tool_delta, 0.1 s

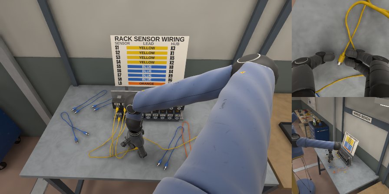R -54 850 443, 0 100 0, -59 1 81, 26, tips 0 -26 159, 15 22 160, -15 23 160. Base. Camera 853, 0 70 72, 100 0 0

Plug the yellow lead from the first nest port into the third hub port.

R500500502500500500497t500502500i500498500m500498500 B500500500
